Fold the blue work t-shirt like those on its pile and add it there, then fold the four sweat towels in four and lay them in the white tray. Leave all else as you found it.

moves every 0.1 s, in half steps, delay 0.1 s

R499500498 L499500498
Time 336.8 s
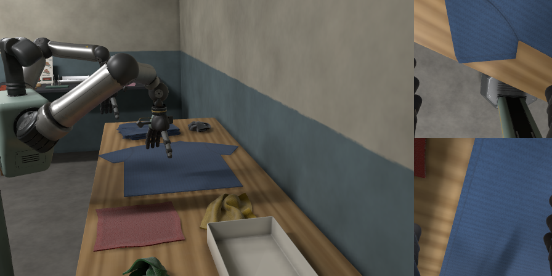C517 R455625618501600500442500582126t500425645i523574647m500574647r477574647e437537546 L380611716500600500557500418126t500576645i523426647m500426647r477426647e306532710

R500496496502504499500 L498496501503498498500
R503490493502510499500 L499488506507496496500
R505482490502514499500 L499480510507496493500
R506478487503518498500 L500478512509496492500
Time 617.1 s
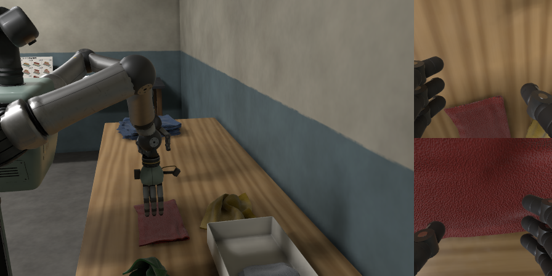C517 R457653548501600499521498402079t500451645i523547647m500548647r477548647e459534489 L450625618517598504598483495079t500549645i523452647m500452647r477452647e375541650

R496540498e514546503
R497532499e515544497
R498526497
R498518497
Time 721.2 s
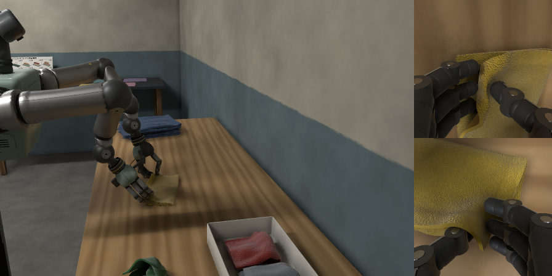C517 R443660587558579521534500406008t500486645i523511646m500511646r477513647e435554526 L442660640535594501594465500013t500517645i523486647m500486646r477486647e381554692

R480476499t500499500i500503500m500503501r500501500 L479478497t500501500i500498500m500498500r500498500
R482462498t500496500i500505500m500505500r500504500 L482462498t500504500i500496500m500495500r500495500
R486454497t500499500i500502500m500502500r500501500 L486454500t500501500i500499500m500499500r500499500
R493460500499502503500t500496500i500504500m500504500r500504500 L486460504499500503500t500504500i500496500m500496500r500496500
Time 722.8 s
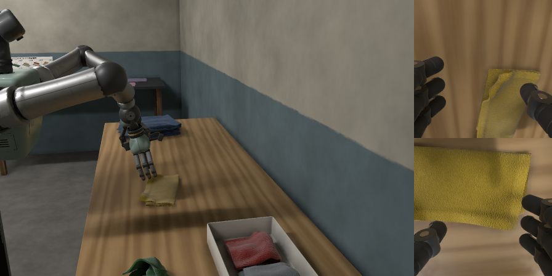C517 R446638598523597506515503401078t500452645i523547647m500547647r477547647e433542525 L422630659521598501597479512079t500549645i523452647m500452647r477452647e356541704

R534496542494510520500e489508560 L472466537500492507500
R535496546494510520500e478496576 L472468537500492507500
R537496545494510520500e472498585 L473470536499494506500
R532496539495508515500 L476474530500494504500
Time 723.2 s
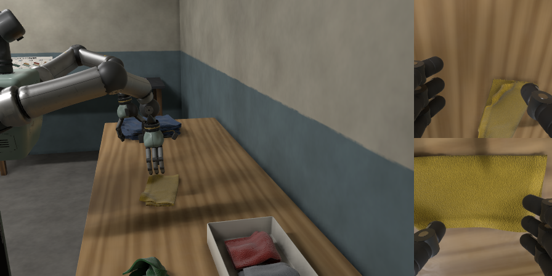C517 R454637607507600500507499400079t500451645i523548647m500548647r477547647e430543538 L416623667516599502597484518079t500549645i523452647m500452647r477452647e348540707

R526498529498506511500 L483482521
R514500515 L491492508501498502500
hold
hold
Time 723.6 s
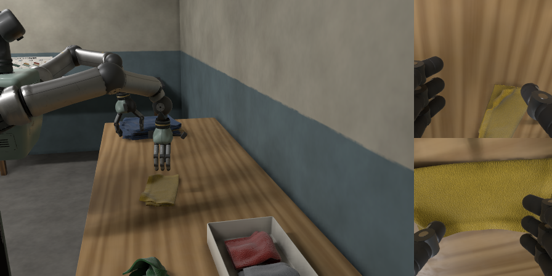C517 R458637613500600498503498400079t500451645i523548647m500548647r477547647e425545551 L413620671514599503597485520079t500549645i523452647m500452647r477452647e343540708

hold
hold
L499498498
R496504498
R493510497
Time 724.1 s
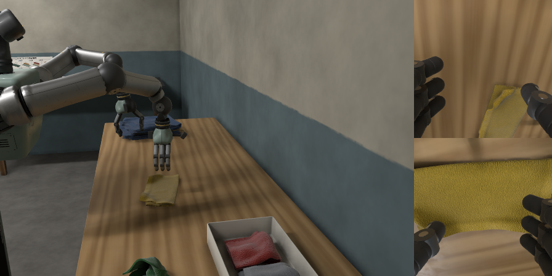C517 R458637613500600498503498400079t500451645i523548647m500548647r477547647e425545550 L413620671514599503597486520079t500549645i523452647m500452647r477452647e343540708

R490520499
R487530501
R484540501
R484548501
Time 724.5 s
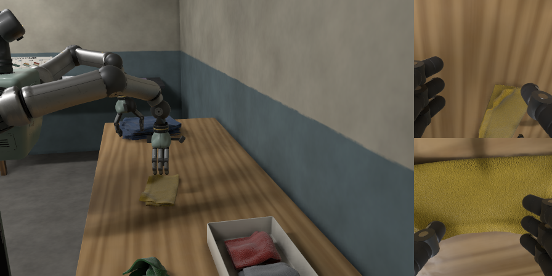C517 R456642613500600498503498400079t500451645i523548647m500548647r477547647e426547550 L414619671514599503597486520079t500549645i523452647m500452647r477452647e343540708

R488554500500502500500
R493556500
R494552499
R496544498
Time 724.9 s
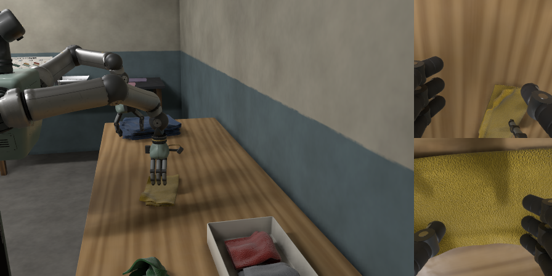C517 R454654614500600498502498400079t500451645i523548647m500548647r477547647e426554552 L414619671514599503597486520079t500549645i523452647m500452647r477452647e343540708

R499534498
R499524498
R499516498
hold
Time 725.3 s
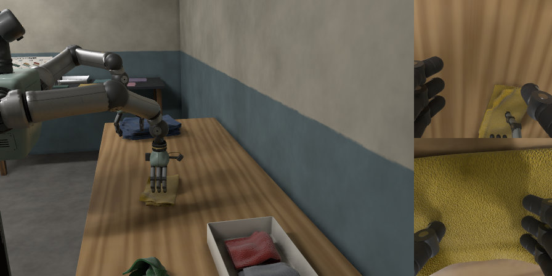C517 R454661614500600498502498400079t500451645i523548647m500548647r477547647e426559553 L414619671514599503597486520079t500549645i523452647m500452647r477452647e343540708

hold
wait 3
R498502497
R498506497
R499508498
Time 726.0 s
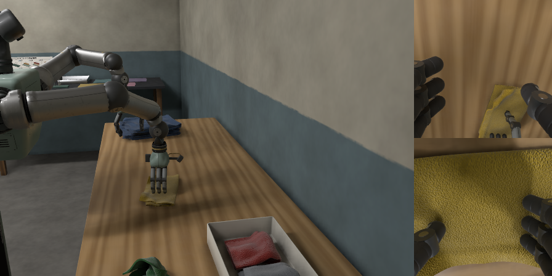C517 R454662614500600498502498400079t500451645i523548647m500548647r477547647e426560553 L414619671514599503597486520079t500549645i523452647m500452647r477452647e343540708

R499506498
R499506498
R499508498
hold
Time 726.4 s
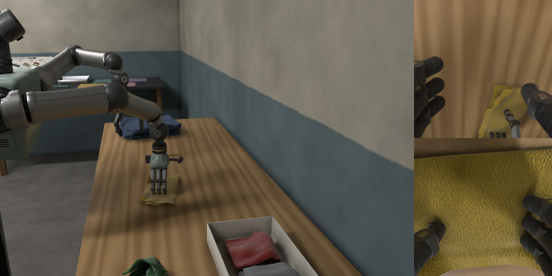C517 R454663614500600498502498400079t500451645i523548647m500548647r477547647e426561553 L413619671514599503597486520079t500549645i523452647m500452647r477452647e343540708

R498506497t500499499
Rr500501499
Rt500498499
hold
R499506498
hold
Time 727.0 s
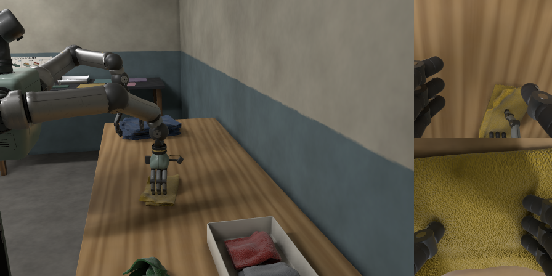C517 R454664614500600498502498400080t500450644i523548647m500548647r477548646e426561553 L413620671514599503597486520079t500549645i523452647m500452647r477452647e343540708

hold
Rt500501501i500499500m500499500r500498501
Rt500504501i500498500m500498500r500497501
Rt500510500i500495500m500495500r500494500
Rt500517499i500492500m500492500r500491500
R498506497t500518499i500491500m500491500r500490500
